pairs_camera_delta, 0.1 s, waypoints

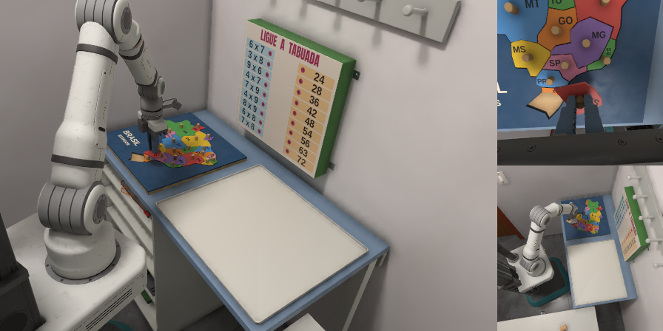R -320 -59 1326, -10 82 57, 64 49 -59, 10. Camera 1580, 10 -82 -57

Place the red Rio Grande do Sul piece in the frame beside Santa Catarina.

position x=-58 y=-11 z=+28 rotation rx=+2.7 ry=-19.9 rz=-13.4 grip=-10
